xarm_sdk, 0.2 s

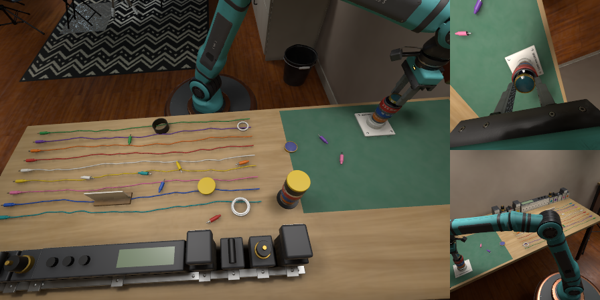R 446 686 908, 0 0 -100, -100 9 0, 40. Base. Camera 961 160 1432, -52 -5 -85, -2 100 -5
arm.set_servo_cartesian([445.8, 686.4, 908.3, -180.0, -0.2, -95.3])
arm.set_gripper_position(311)
base.move(0.0, 0.0, 0.0)

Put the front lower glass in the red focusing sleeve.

arm.set_servo_cartesian([445.7, 687.0, 906.4, -180.0, -0.1, -95.3])
arm.set_gripper_position(278)
base.move(-0.1, -0.1, 0.0)
